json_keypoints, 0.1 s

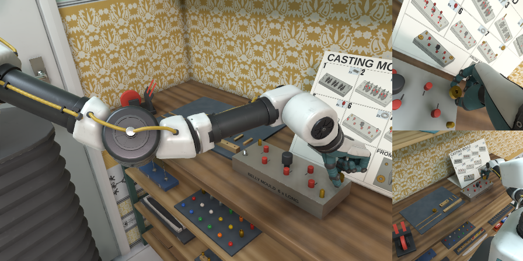R 501 -690 64, 5 -1 -100, 93 -37 5, 4, tips 1 34 124, 27 63 126, 6 44 72, -10 40 66, -21 40 59. Base. Camera -100 -854 522, 63 61 -48, 65 -75 -10
{"arm": {"points": [494.5, -688.1, 184.0, 489.5, -685.3, 63.5, 512.0, -694.2, 64.8], "thumb": [1.0, 33.9, 124.0], "index": [27.1, 62.5, 125.7], "middle": [6.3, 43.8, 72.2], "ring": [-9.6, 40.0, 65.6], "little": [-21.5, 39.7, 58.6]}, "base": [0.0, 0.0, 0.000]}

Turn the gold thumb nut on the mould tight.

{"arm": {"points": [494.2, -688.3, 184.2, 491.2, -686.4, 63.9, 509.7, -693.7, 64.9], "thumb": [11.6, 36.4, 123.0], "index": [20.1, 59.0, 123.7], "middle": [6.3, 43.7, 72.3], "ring": [-9.6, 40.0, 65.7], "little": [-21.3, 39.7, 58.6]}, "base": [0.1, 0.0, 0.000]}
